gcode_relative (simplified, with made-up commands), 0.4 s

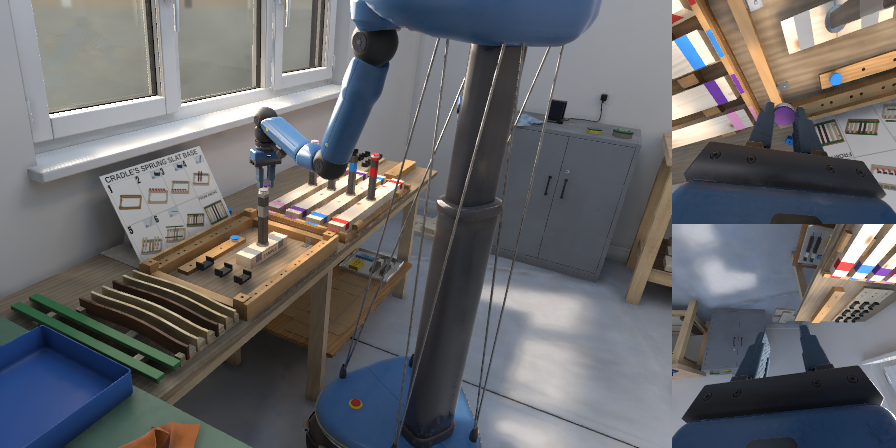R 386 -473 363, 44 -38 -81, 65 76 0, 44. L 514 297 175, 1 -1 -100, -1 100 -1, 28. Base. Camera -985 998 790, 76 -51 -41, -53 -85 7

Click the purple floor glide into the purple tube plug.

T2 G91 G1 X0.0 Y0.0 Z0.0 A0.0 B0.0 C0.0 S0.0
M100 (base) 61.5 -69.0 0.0
